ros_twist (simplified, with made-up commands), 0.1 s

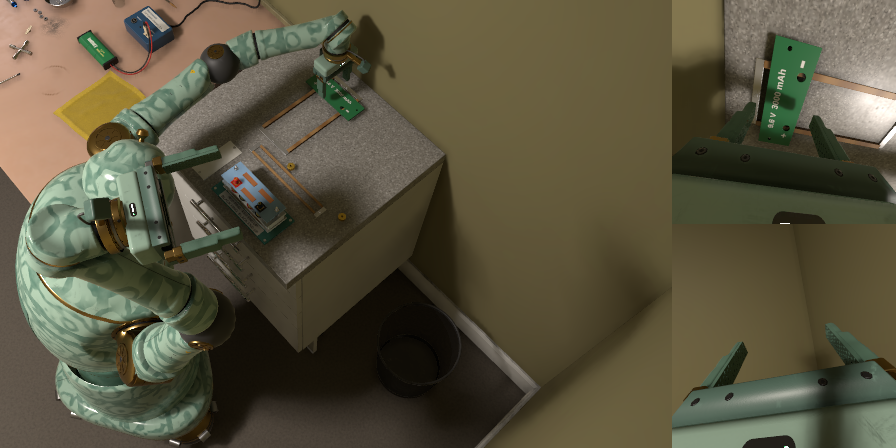R 349 -235 745, 99 3 10, 3 -100 -2, 110. L 700 415 55, 0 1 -100, -89 -46 -1, 76. Base. Camera 349 -674 1508, 15 42 -89, 96 -26 4

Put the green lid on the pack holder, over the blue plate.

right_twist: {linear: {x: 0.000, y: 0.000, z: 0.000}, angular: {x: 0.00, y: 0.00, z: 0.00}}
right_gripper: {position: 0.110}
left_twist: {linear: {x: -0.001, y: -0.006, z: -0.015}, angular: {x: 0.00, y: 0.00, z: 0.00}}
left_gripper: {position: 0.076}
cmd_vel: {linear: {x: 0.000, y: 0.000}, angular: {z: 0.00}}
